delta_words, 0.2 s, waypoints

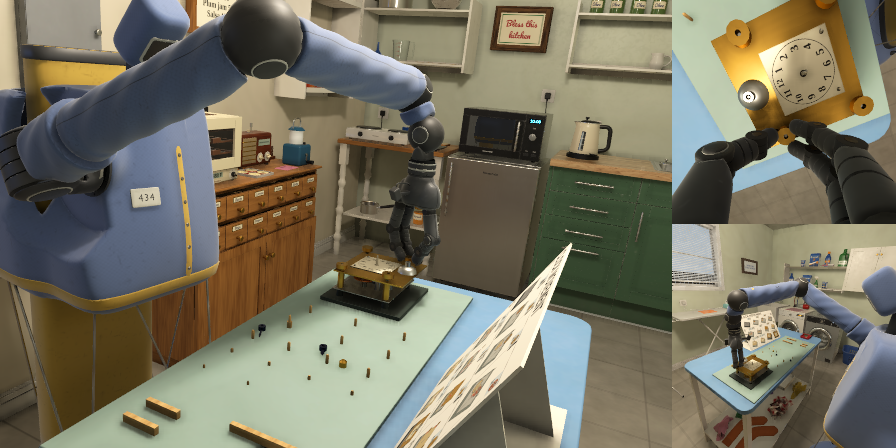R 198 368 1144, 0 100 0, -59 0 81, 12, tips 0 -19 177, 15 16 178, -15 16 178. Base. Camera 472, 2 26 96, 100 -8 0

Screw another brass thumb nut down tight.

R left 2 up 1 near 1 cw 24 close 12t500508497i500496498m500495498 B500500500
